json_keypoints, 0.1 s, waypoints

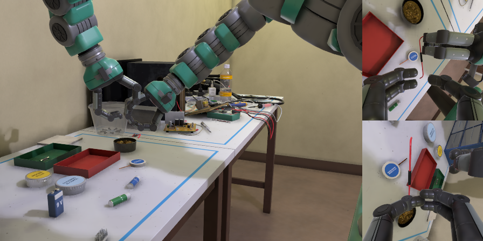R 719 -78 97, 50 56 -66, 45 49 75, 0, tips 0 -4 127, 12 3 129, -12 3 129. L 686 -25 140, -30 -36 -88, -57 -68 47, 17, tips 0 18 130, 12 -16 130, -12 -17 131. Camera 129 633 312, 50 -84 -22, -86 -52 1
{"right": {"points": [658.5, -145.4, 176.0, 714.4, -83.2, 89.3, 723.3, -73.5, 104.3], "thumb": [0.0, -4.5, 126.9], "index": [11.5, 3.1, 129.3], "middle": [-11.5, 2.7, 128.9]}, "left": {"points": [721.8, 18.5, 245.5, 675.5, -37.8, 148.4, 696.6, -12.6, 130.8], "thumb": [0.0, 17.9, 129.6], "index": [11.5, -16.5, 130.3], "middle": [-11.5, -16.6, 130.9]}}

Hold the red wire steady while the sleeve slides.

{"right": {"points": [679.5, -138.1, 177.5, 740.1, -82.9, 89.2, 750.4, -73.9, 104.3], "thumb": [0.0, -0.5, 124.2], "index": [11.5, -1.9, 127.3], "middle": [-11.5, -1.4, 126.3]}, "left": {"points": [723.8, 53.1, 265.9, 677.0, -1.9, 168.2, 698.3, 23.3, 150.9], "thumb": [0.0, 18.5, 129.6], "index": [11.5, -16.8, 131.2], "middle": [-11.5, -16.8, 130.9]}}
